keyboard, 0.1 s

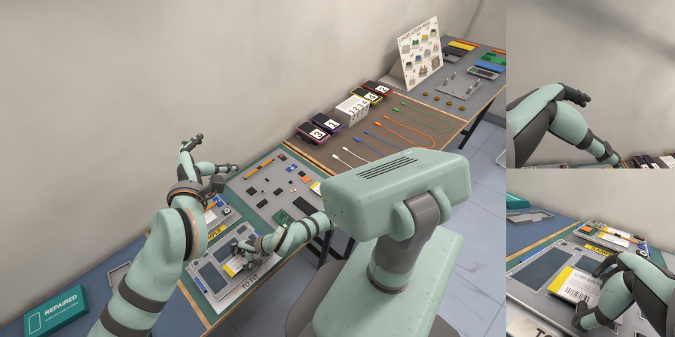R -115 902 408, -40 85 -35, -66 0 75, 28, tips 13 12 92, 14 68 92, 5 38 53. L -102 379 398, 54 37 75, 73 24 -64, 81, tips 13 10 103, 18 -89 104, 3 -89 105. Base. Camera 942, -5 73 68, 100 7 0

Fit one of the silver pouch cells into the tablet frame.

R> f2 x15
